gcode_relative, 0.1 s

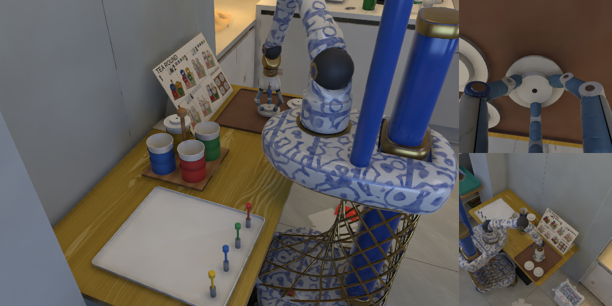R 331 -372 765, 0 -1 -100, 96 -28 0, 44, tips 0 -30 146, 26 15 145, -26 15 145. Base. Camera -36 970 1558, 30 -74 -60, -93 -37 -1

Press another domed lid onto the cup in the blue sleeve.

G91 G1 X8.6 Y7.1 Z10.9 A0.0 B0.0 C0.4 S29.2
M100 (index) -0.3 -0.8 0.9
